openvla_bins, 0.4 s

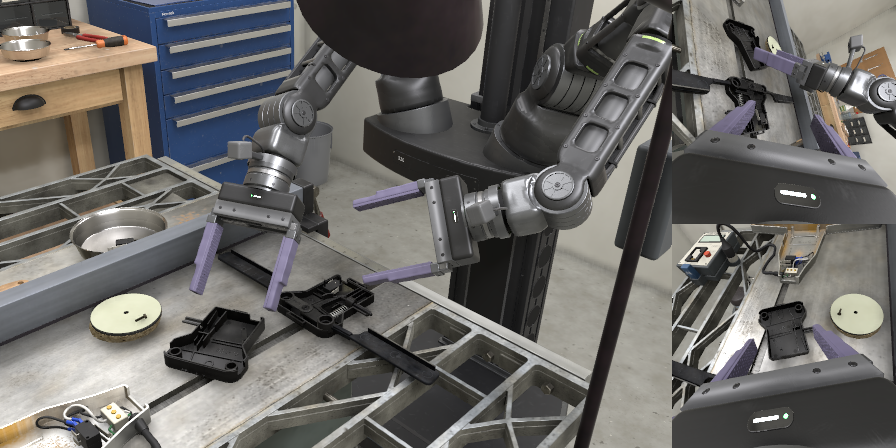R -135 91 908, -25 93 -26, -94 -18 28, 96. L 45 24 947, -91 22 36, -12 -95 28, 96. Camera 567, 2 -88 -47

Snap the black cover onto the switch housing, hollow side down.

126 148 138 128 128 128 224 128 128 128 128 128 128 223
